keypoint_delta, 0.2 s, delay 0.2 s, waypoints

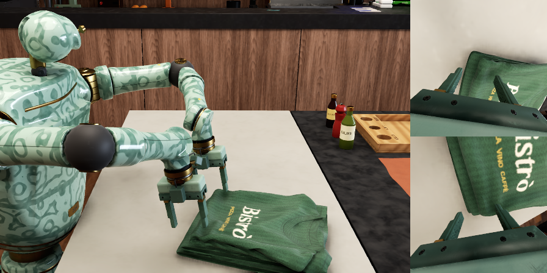R -38 640 1053, 17 98 -4, 95 -18 -26, 72. L 21 641 1244, 18 98 -5, 95 -19 -26, 72. Base. Camera 728, 0 36 93, 100 0 0

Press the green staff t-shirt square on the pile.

R502459499503502499511494497 L502458499511496499504503501 B501500500
